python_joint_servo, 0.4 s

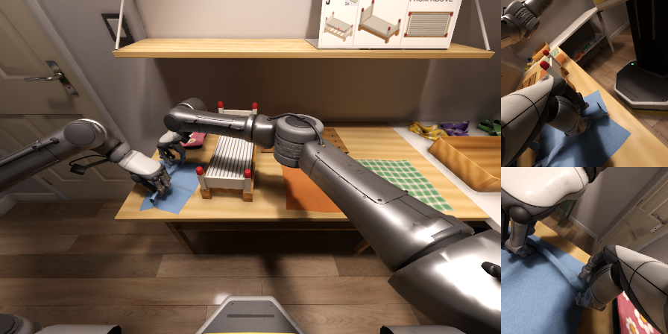R joints 88 2 -71 61 93 -52 -16, 623 300 818, 0 1 -100, 5 100 1, 29, tips 15 28 134, 25 73 136, 7 73 135, -11 74 131. L joints 30 77 -24 123 113 -76 -52, 472 312 821, 0 0 -100, 13 99 0, 0, tips 18 -45 133, 25 -60 135, 7 -58 135, -11 -54 132. Torso joints 576. Base. Head 0 45. Camera 137 3 1277, 70 0 -71, 0 -100 0
right.servo_j([1.538, 0.027, -1.244, 1.057, 1.616, -0.916, -0.272])
right.gripper.move(0.029)
right.move_thumb(0.015, 0.028, 0.134)
right.move_index(0.025, 0.073, 0.136)
right.move_middle(0.007, 0.073, 0.135)
right.move_ring(-0.011, 0.074, 0.131)
left.servo_j([0.528, 1.343, -0.418, 2.149, 1.977, -1.323, -0.902])
left.gripper.move(0.000)
left.move_thumb(0.018, -0.045, 0.133)
left.move_index(0.025, -0.060, 0.135)
left.move_middle(0.007, -0.058, 0.135)
left.move_ring(-0.011, -0.054, 0.132)
torso.move(0.576)
base.move(0.000, 0.000, 0.000)
head.move(0.001, 0.786)

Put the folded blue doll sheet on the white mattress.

right.servo_j([1.532, 0.037, -1.248, 1.078, 1.605, -0.904, -0.251])
right.gripper.move(0.038)
right.move_thumb(0.014, 0.025, 0.134)
right.move_index(0.025, 0.078, 0.136)
right.move_middle(0.007, 0.078, 0.135)
right.move_ring(-0.011, 0.078, 0.131)
left.move_thumb(0.018, -0.055, 0.130)
left.move_index(0.024, -0.053, 0.133)
left.move_middle(0.006, -0.055, 0.134)
left.move_ring(-0.011, -0.055, 0.131)
